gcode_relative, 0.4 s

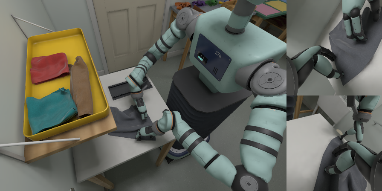R 411 -14 13, -1 1 -100, 11 99 0, 46, tips 13 10 104, 18 68 105, 3 68 105. L 450 112 13, 2 5 -100, -94 33 0, 45, tips 13 -10 104, 17 -68 105, 3 -68 106. Base. Camera 583 335 709, -26 -53 -80, -91 41 3

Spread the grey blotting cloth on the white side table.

T1 G91 G1 X-3.6 Y-4.3 Z0.3 A-0.2 B-0.2 C-2.1 S44.7
T1 M100 (thumb) -1.5 0.9 0.2
T2 G91 G1 X-12.3 Y5.7 Z0.0 A0.1 B-0.3 C7.9 S44.9
